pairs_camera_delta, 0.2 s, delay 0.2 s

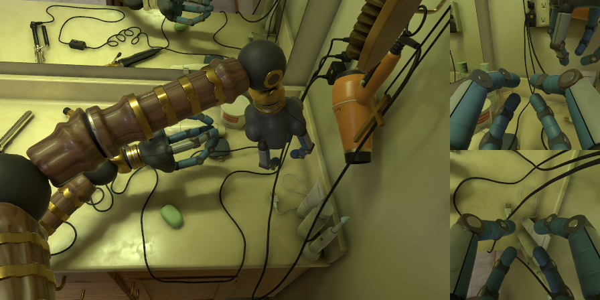R 134 -4 759, 27 48 84, 84 31 -44, 46, tips 0 -33 179, 32 0 178, 0 32 178, -33 0 178. L -40 -47 816, 93 -33 15, 23 22 -95, 28, tips 0 24 179, 24 0 179, 0 -24 179, -24 0 179. Base. Camera 852, 10 -56 -82

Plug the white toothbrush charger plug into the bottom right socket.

R: position x=+8 y=+7 z=+34 rotation rx=+0.0 ry=-0.1 rz=-3.8 grip=-1 thumb thumb_x=+0 thumb_y=+0 thumb_z=+0 index index_x=+0 index_y=+0 index_z=+0 middle middle_x=+0 middle_y=+1 middle_z=+0 ring ring_x=+0 ring_y=+0 ring_z=+0 | L: position x=-6 y=+6 z=+3 rotation rx=+0.1 ry=+0.0 rz=-0.4 grip=-1 thumb thumb_x=+0 thumb_y=+0 thumb_z=+0 index index_x=+0 index_y=+0 index_z=+0 middle middle_x=+0 middle_y=+0 middle_z=+0 ring ring_x=+0 ring_y=+0 ring_z=+0 | base forward=+0 left=+0 turn_left=+0.0
